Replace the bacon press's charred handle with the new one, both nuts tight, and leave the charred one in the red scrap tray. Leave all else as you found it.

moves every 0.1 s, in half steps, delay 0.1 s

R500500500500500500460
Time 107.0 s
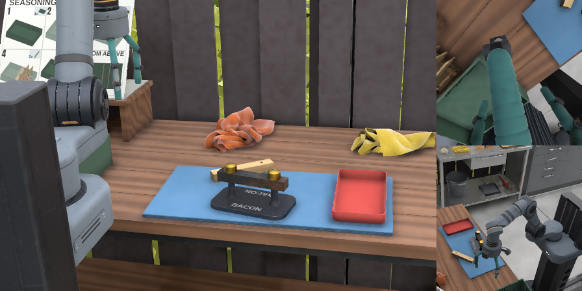C522 R427614628500600500597500474128e427530570

R505488497500514500460
R512468492500534500460
R535466475500560500460
R564480452500586500460
R586494439500600500460
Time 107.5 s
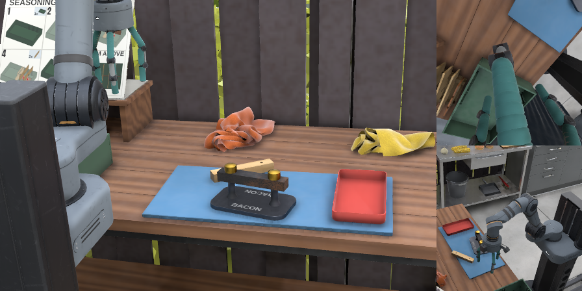C522 R435609623500600501576501436100e430527564

R593500434500604500460
R593502434497606500460
R590502435497606500460
R591504433498608499468
R594504433498608499500
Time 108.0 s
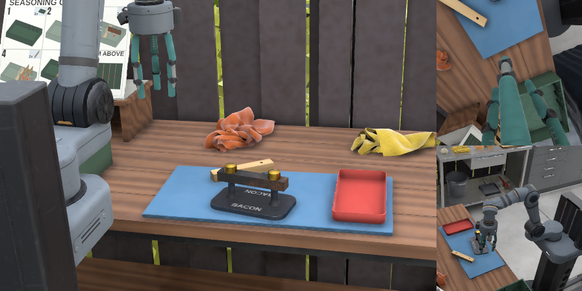C522 R461609605499600501486501401055e438523552

R593502434498606499500
R593502434498606499500
R593506434498608499500
R591512436498606499500
R579534444497604497500
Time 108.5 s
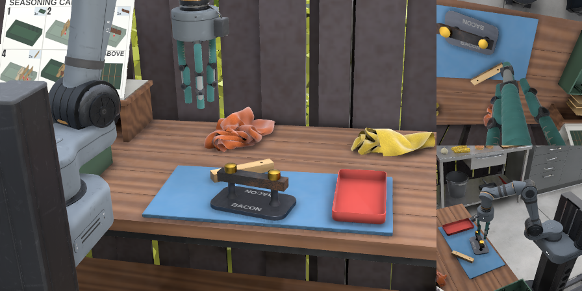C522 R486611587499600501408500460041e446523546

R562560455497600497500
R538566474498582499500
R516556490498558499500
R503536497500536497500
R499514502500514497500
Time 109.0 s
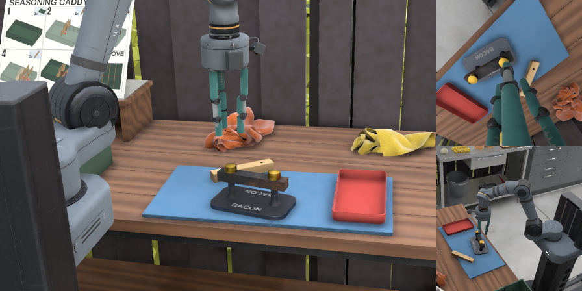C522 R496625580499600500404499527041e453526549

hold
hold
R500502500500502500500
R500516497500514500500
R500532494500528500500
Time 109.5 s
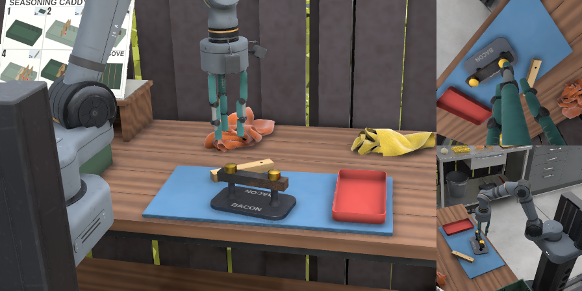C522 R496627580500600500405500532041e453526549

R502550491500546500500
R503562487500558500500
R502558491501556498500
R501550496500548497500
R498536499498536499500
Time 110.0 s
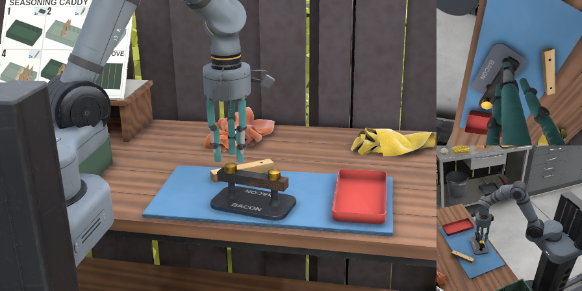C522 R496641578500600500430500572041e458531553

R500526500500526500479
R501512498
R500504500500504500500
R500500500
hold
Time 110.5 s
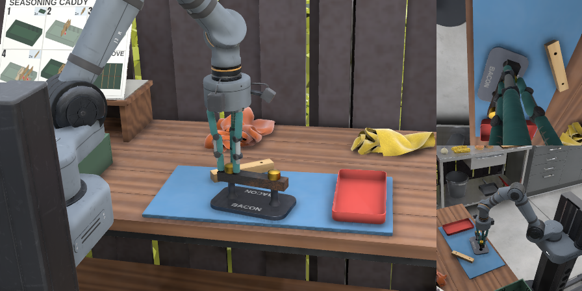C522 R496645578500600500440500580026e459532554

hold
R500500500500500500493
hold
hold
hold
R500500500500452500500
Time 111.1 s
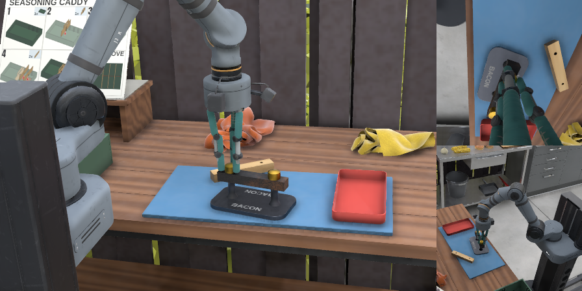C522 R496645578500600500439500580025e459532554

R500500500500402500500
R500500500500384500500
R500500500500384500500
R500500500500384500500
R500500500500384500500
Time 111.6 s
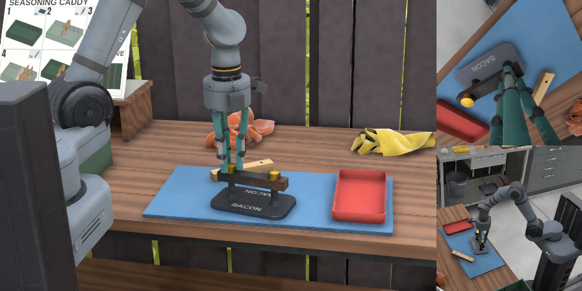C522 R496645578500600500400500501025e461531553

R500500500500384500500
R500500500500386500500
R500500500500386500500
R500500500499386502500
R500500500499384502500
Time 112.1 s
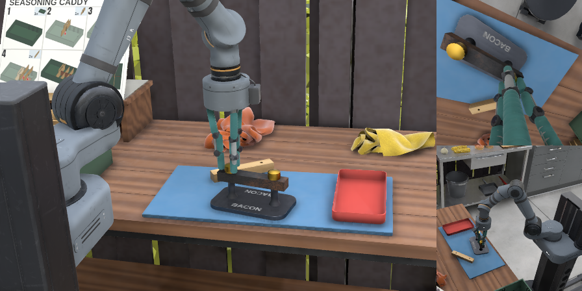C522 R496645578500600500453500412025e463530552

R500500500502384501500
R500500500502384501500
R500500500499384502500
R500500500499386502500
R500500500499386502500
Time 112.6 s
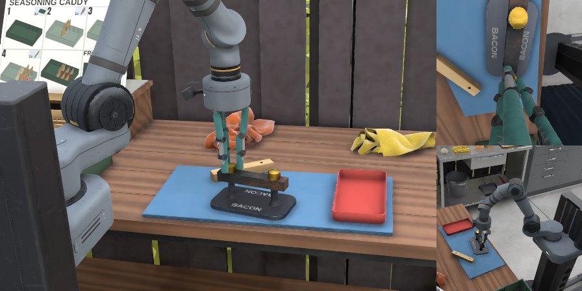C522 R496645578500600500557500418025e465529550

R500500500502384501500
R500500500500384503500
R500500500499384502500
R500500500500386500500
R500500500502386501500
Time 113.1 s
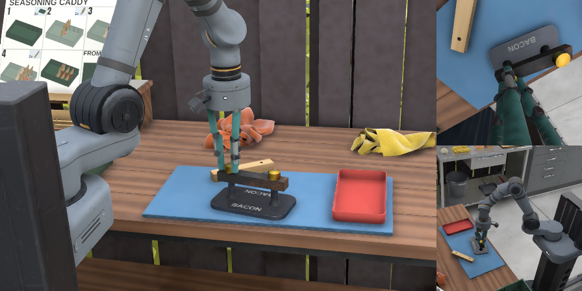C522 R496645578500600500599500513025e468529548

R500500500500384503500
R500500500499384502500
R500500500500386500500
R500500500500384500500
R500500500499400502510
